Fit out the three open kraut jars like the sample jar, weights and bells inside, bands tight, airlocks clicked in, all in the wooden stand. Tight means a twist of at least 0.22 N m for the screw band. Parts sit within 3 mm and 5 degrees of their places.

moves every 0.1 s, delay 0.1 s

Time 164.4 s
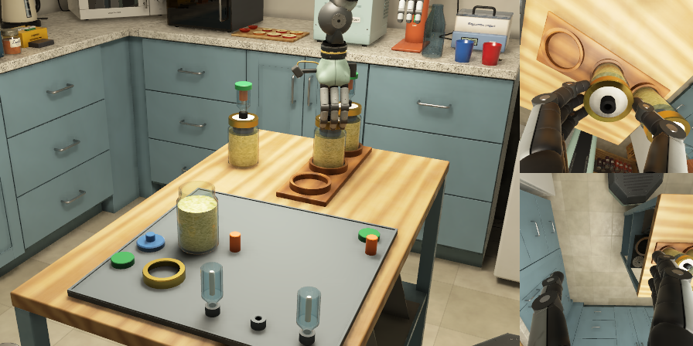C524 R607575693501600500466500406126t500425645i523574647m500574647r477574647e677480706 L542622602502600499509501600068t500546645i523468646m500461646r477467647e575513545

L500501500500552500500t500480498i500511499m500510499r500511498e501502505
L501501500500544500500t500493500i500504500m500504500r500504500
L501501500500534500500t500501500i500499500m500499500r500499500
L501501499500520500500
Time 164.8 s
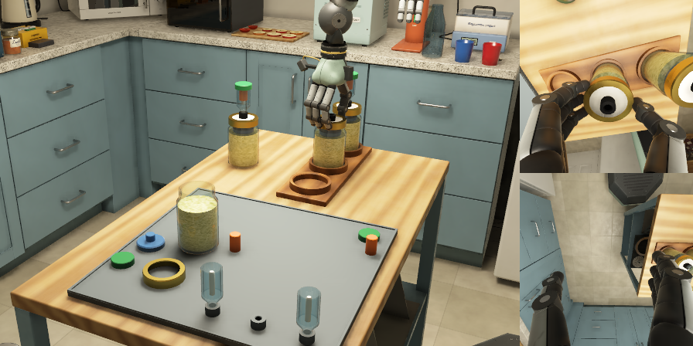C524 R607575693501600500466500406126t500425645i523574647m500574647r477574647e677480706 L542623602500600498574501567068t500547645i523468647m500460646r477466647e575513546

Lm500499500r500499500
Lt500501500i500499500
L501500499500500500500t500503500i500497500m500497500r500497500
Lt500507500i500491500m500493500r500491500
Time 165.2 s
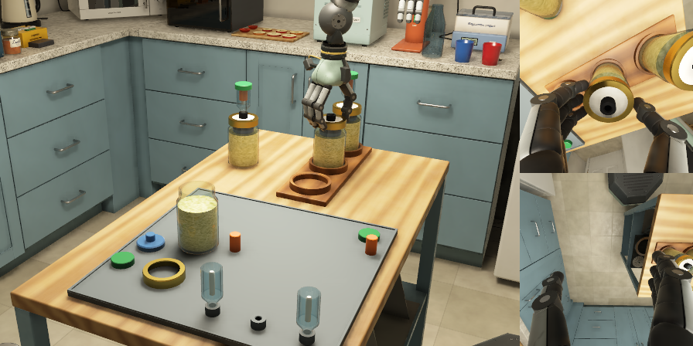C524 R607575694501600500466500406126t500425645i523574647m500574647r477574647e677480706 L542623602500600498585501553072t500549645i523466647m500459646r477465647e575512547

Lt500507500i500487500m500493500r500487500
Lt500504500i500488500
Lt500499500i500493500m500498500
L501498499500497500500
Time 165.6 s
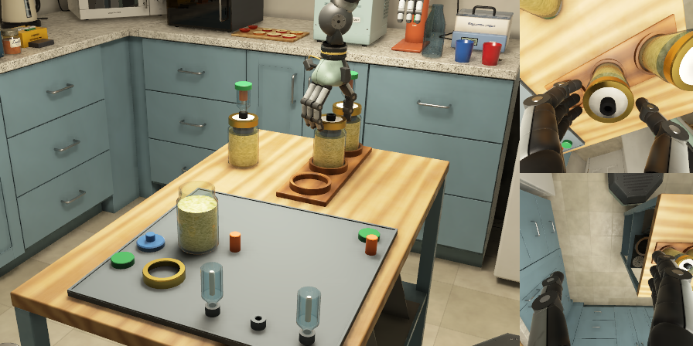C524 R607575693501600500466500406126t500425645i523574647m500574647r477574647e677480706 L542623602500600498585501553085t500555645i523454647m500452647r477454647e575512547

L501498498500486500500t500497500
L501499498500474500500t500497500
L501500497500462500500t500497500
L502500497500453500500
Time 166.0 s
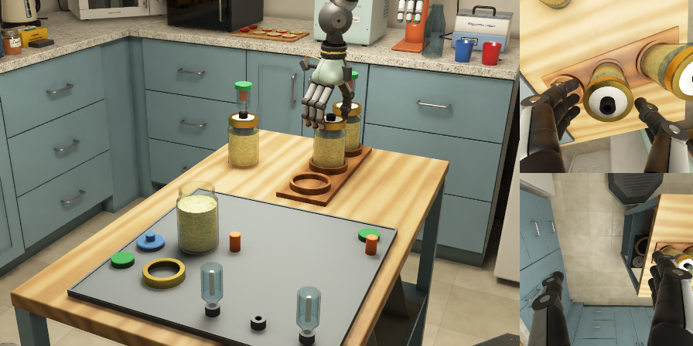C524 R607575693501600500466500406126t500425645i523574647m500574647r477574647e677480706 L542623602501600498572501569083t500552645i523452647m500452647r477452647e575513546

L502499497500450500500
L503499498500450500500
L502499498500450501500
L502500498500451501500
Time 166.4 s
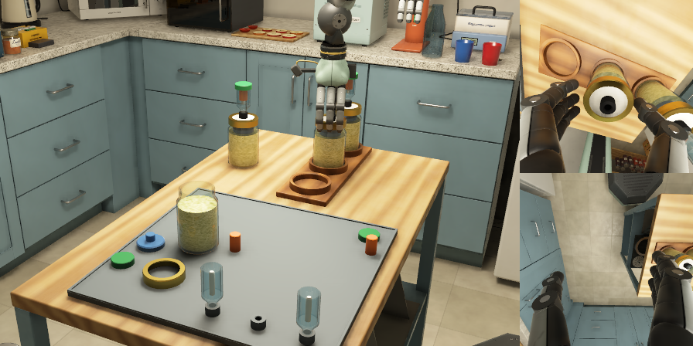C524 R607575693501600500466500406126t500425645i523574647m500574647r477574647e677480706 L543623602502600498507501600081t500551645i523452647m500452647r477452647e573519543

L502500498500450500500e499509498
L502499499500449500500
L502499500500450500500e499504499
L502499500500451500500e500502501
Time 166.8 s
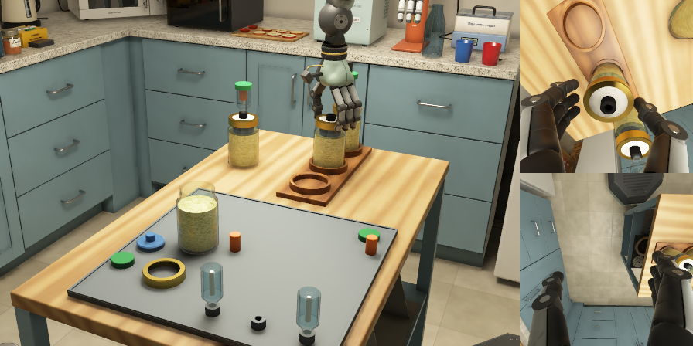C524 R607575693501600500466500406126t500425645i523574647m500574647r477574647e677480706 L543623602502600500437502577081t500550645i523452647m500452647r477452647e573523540

L501499500500449500500e500500501
L502499499500450500500e500502500
L501499499500449500500e500498501
L501499500500450500500
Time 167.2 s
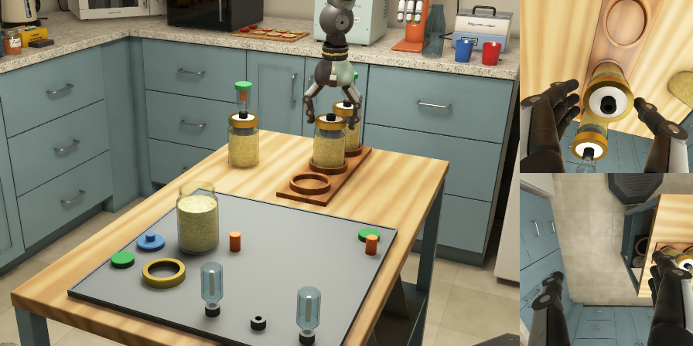C524 R607575693501600500466500406126t500425645i523574647m500574647r477574647e678480706 L543623602502600501401502513081t500550645i523452647m500452647r477452647e572523539

L501499500500450501500e501502502
Re497501499 L501500500500449500500e500501503
L501498500500450500500e500498503
L500498500500449500500
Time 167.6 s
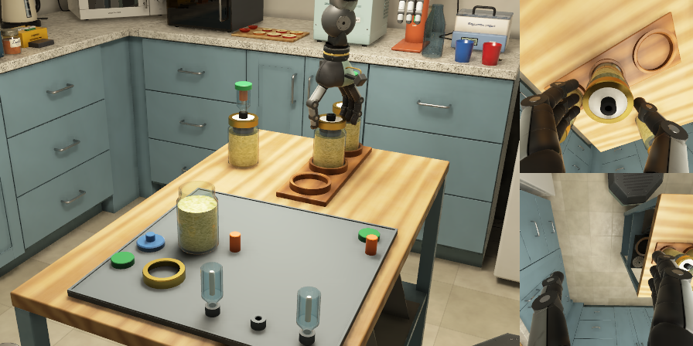C524 R607575693501600500466500406126t500425645i523574647m500574647r477574647e678480706 L543623603500600502419501442081t500550645i523452647m500452647r477452647e572523539

L501501499500448500500e501502505
L499499499500452500500t500498500i500502500m500503500r500502500
L500499499500460500500t500495500i500504500m500505500r500505500e501497505
L501500498500470500500i500504500m500505500
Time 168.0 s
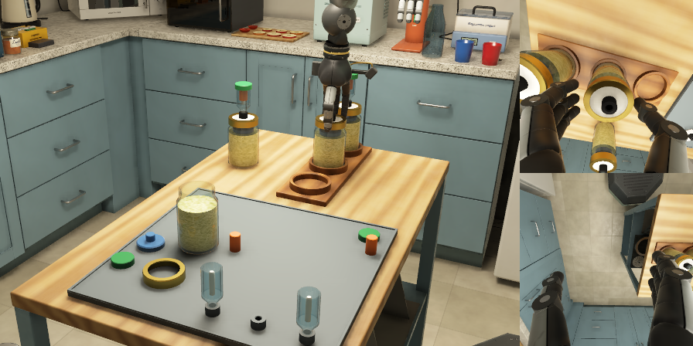C524 R607575693501600500466500406126t500425645i523574647m500574647r477574647e677479706 L543622604499600501480501402080t500550645i523452647m500452647r477452647e572523540

L500498499500485501500i500505500m500505500r500505500
L501499499t500502500i500505500m500505500r500505500
Li500505500m500505500r500505500
Li500505500m500505500r500505500
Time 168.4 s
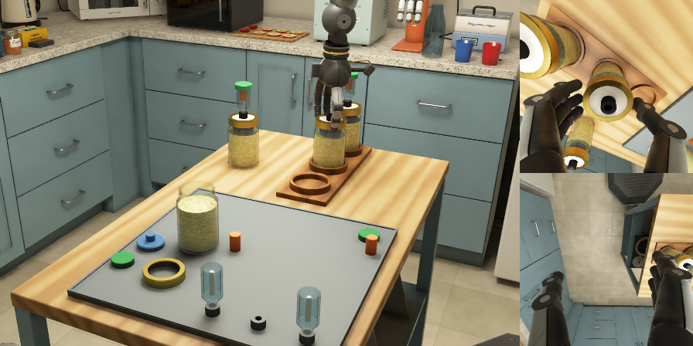C524 R607575693501600500466500406126t500425645i523574647m500574647r477574647e678480706 L543623603498600501508501400072t500549645i523458647m500459647r477459647e573523540

Li500505500m500499500r500505500
L501500498500502500500i500505500m500499500r500505500
L501500498500506500500i500505500r500505500
L501500498500513500500i500505500r500505500
L501499498500523500500i500505500r500505500
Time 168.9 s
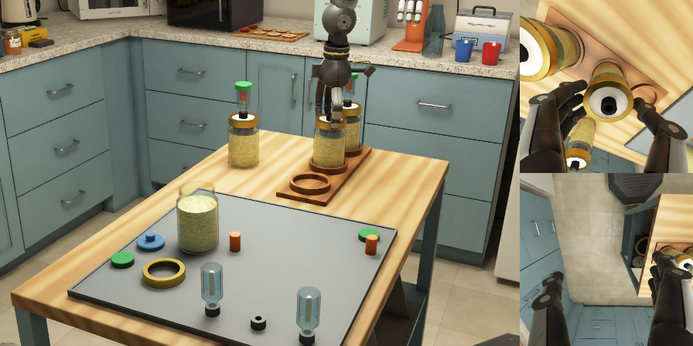C524 R607575693501600500466500406126t500425645i523574647m500574647r477574647e678480706 L543623603498600501504501400073t500550645i523464647m500459647r477465647e573523540

L502499498500537500500t500497500i500501500m500501500r500501500
L503500498500546500500t500487500i500505499m500506500r500505499e502488506
L502500497500550500500t500477498i500510498m500511499r500510498
L502499497500550499500t500473496i500513497m500513498r500513497
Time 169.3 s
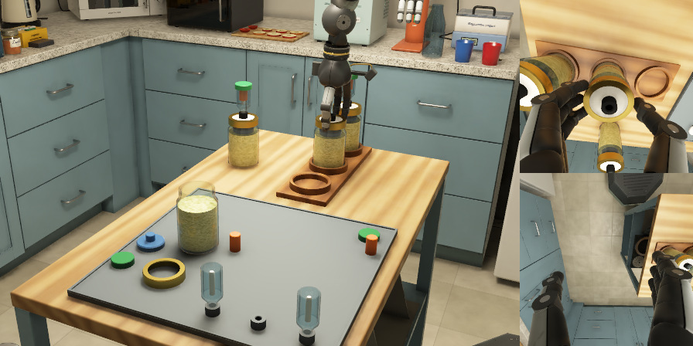C524 R607575694501600500466500406126t500425645i523574647m500574647r477574647e678480706 L543623603499600501455501410070t500548645i523466647m500459647r477467647e573519541

L502499498500550499500t500475496i500513497
L501499498500550500500t500474496i500515497m500514498r500515497
L501499497501551500500e502493505
L500499497501551500500e501498504
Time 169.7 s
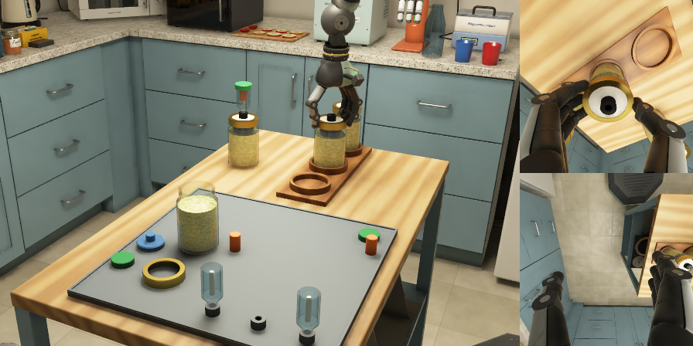C524 R607575693501600500466500406126t500425645i523574647m500574647r477574647e677480706 L543623603501600501406501465068t500546645i523467647m500460647r477467647e574514543

L500500497500551500500e500504503
L500501498500550500500e500505505
L500502498500550500500e500506505
L500503499500551500500e500507505
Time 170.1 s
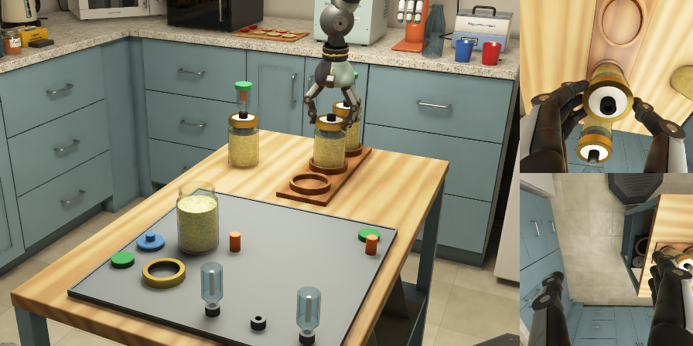C524 R607575693501600500466500406126t500425645i523574647m500574647r477574647e677480706 L543623602502600501408502539068t500545645i523467647m500460647r477467647e574514543

L499504499500550500500
L499505499500551500500e501504507
L499505499500550500500e500508505
L499505499500551499500e500507504
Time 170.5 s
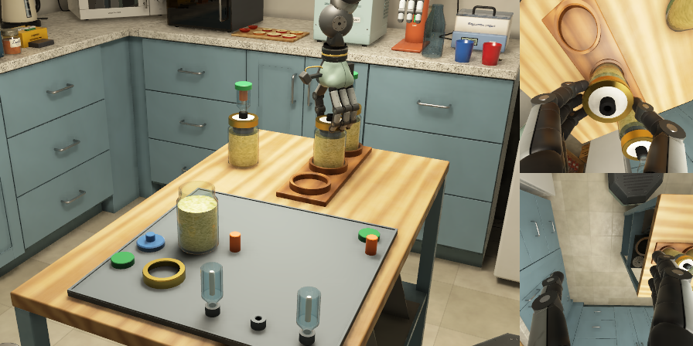C524 R607575693501600500466500406126t500425645i523574647m500574647r477574647e677480706 L543624602502600499460501592067t500545645i523467647m500460646r477467647e574514545

L499505499500552499500e500507505
L499505499500546500500e501503506
L500505499500535500500e501502505
L501504500500522500500e500506503
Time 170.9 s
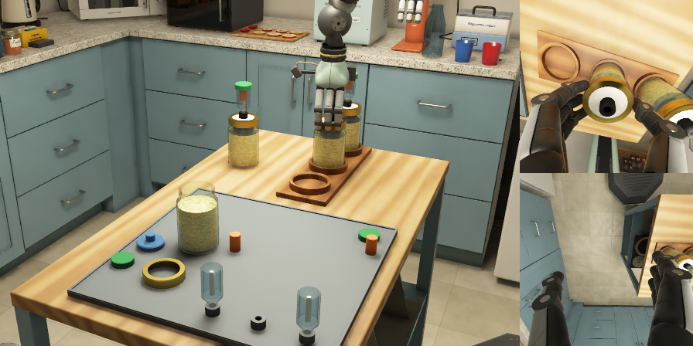C524 R607575693501600500466500406126t500425645i523574647m500574647r477574647e677480706 L542624602502600498531501595067t500545645i523467647m500460646r477467647e574515546

L501504499500511500500
hold
hold
hold
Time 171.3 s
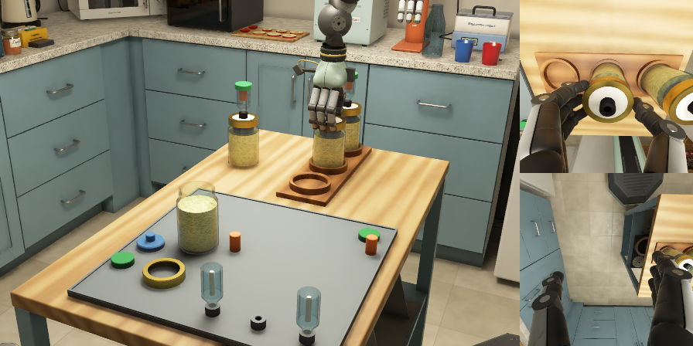C524 R607575693501600500466500406126t500425645i523574647m500574647r477574647e677480706 L542624602501600498549501587067t500545645i523467647m500460646r477467647e574515545

L502501499
L502497499
hold
Lt500481498i500511498m500511499r500511498
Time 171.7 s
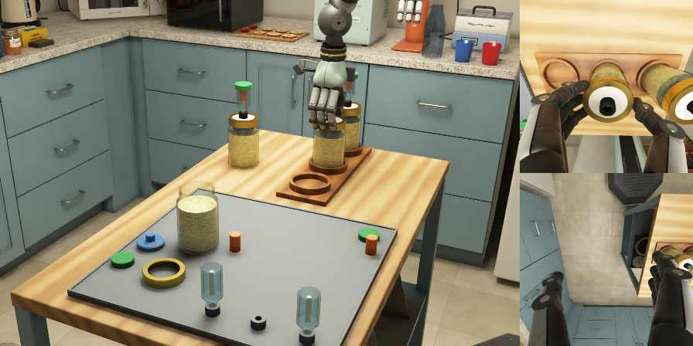C524 R606575694501600500466500406126t500425645i523574647m500574647r477574647e677480706 L542624602501600498550501587067t500545645i523467647m500460646r477467647e574515545

Lt500493500i500504500m500504500r500504500
L502500499t500501500i500499500m500499500r500499500
L501500499
Li500499500m500499500
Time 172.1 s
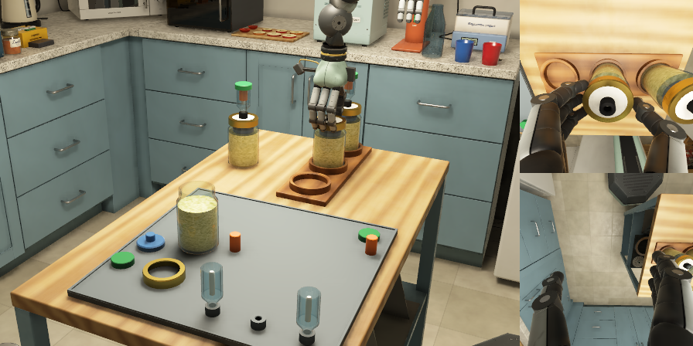C524 R607575693501600500466500406126t500425645i523574647m500574647r477574647e678480706 L542624602501600498550501587071t500547645i523465647m500459647r477466647e574515545

Lt500501500r500499500
Lt500503500i500497500m500497500r500497500
Lt500507500i500491500m500493500r500491500
Lt500509500i500482499m500491500r500484499
Lt500506500i500486500r500486500
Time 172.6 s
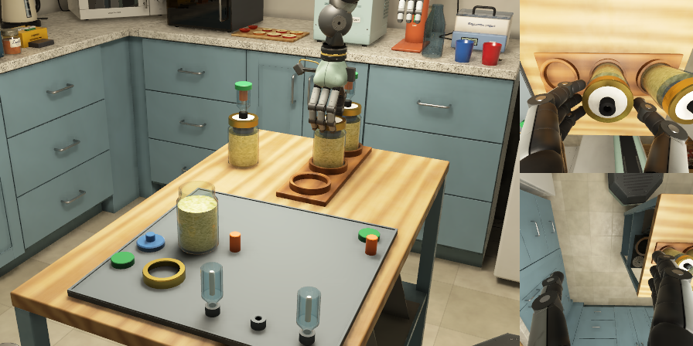C524 R607575693501600500466500406126t500425645i523574647m500574647r477574647e678480706 L542624602501600498550501587080t500551645i523459647m500454647r477460647e574515545

Lt500502500i500493500m500497500r500492500
Lt500499500
L501497498t500498500
L501492498t500498500
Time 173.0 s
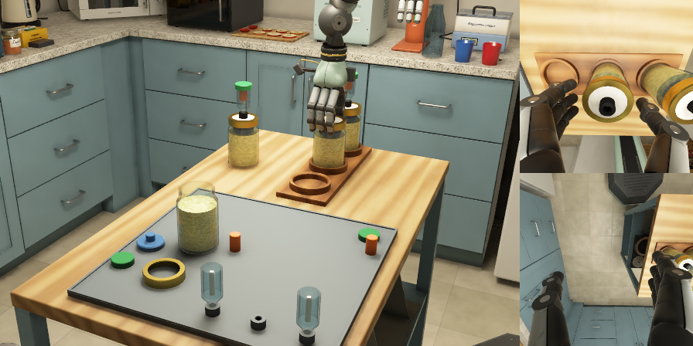C524 R607575693501600500466500406126t500425645i523574647m500574647r477574647e678480706 L542624602501600498550501587087t500554645i523449647m500449647r477449647e574515545

L501485498t500495500i500502500m500502500r500502500
L501478497500499500500t500492500i500505500m500506500r500505500
L500474493500497500500t500489500i500508500m500509500r500509500
L496477484500494500500t500490500i500510500m500511500r500510500
